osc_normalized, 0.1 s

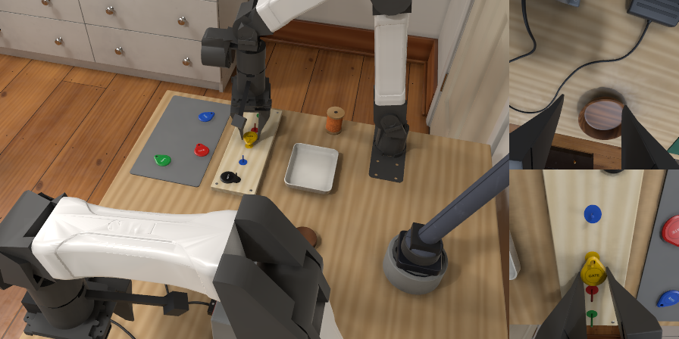R 352 -234 27, 0 -1 -100, 98 22 0, 31. L 397 292 114, 2 -2 -100, -7 100 -3, 75. Camera 155 527 767, 16 -66 -73, -97 -25 1

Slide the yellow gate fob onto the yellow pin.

[-0.001, -0.001, -0.008, 0.000, 0.000, 0.000, 0.23, 0.000, 0.000, 0.000, 0.000, 0.000, 0.000, -1.00]
